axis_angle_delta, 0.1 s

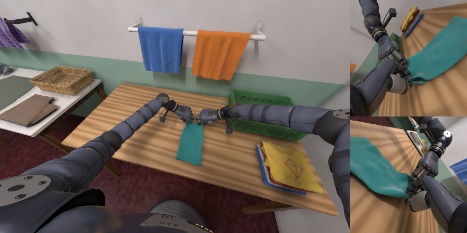R 604 -35 56, 23 17 -96, -4 99 16, 2, tips 16 42 121, 21 60 124, 4 59 124, -13 56 121, -28 59 109. L 601 62 55, 24 -16 -96, 2 99 -16, 0, tips 16 -43 122, 21 -59 125, 4 -57 125, -12 -55 122, -27 -57 109. Base. Head 14 48. Camera 126 19 626, 65 16 -74, 24 -97 0

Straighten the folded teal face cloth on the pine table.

right position: -1.2 -0.1 1.7; rotation: 0.05 -1.00 0.08 6.5; gripper: 0.0; thumb: 0.0 0.6 -0.2; index: 0.0 -0.6 -0.2; middle: 0.0 -0.1 0.0; ring: 0.0 0.0 0.0; little: 0.0 -0.1 0.0
left position: -1.2 0.0 1.6; rotation: 0.00 -1.00 -0.01 6.2; gripper: 0.1; thumb: 0.1 -0.8 -0.3; index: 0.0 0.8 -0.3; middle: 0.0 0.3 -0.1; ring: 0.0 0.1 0.0; little: 0.0 0.1 0.0
base: 0.0 0.0 0.0
head: -0.1 0.0
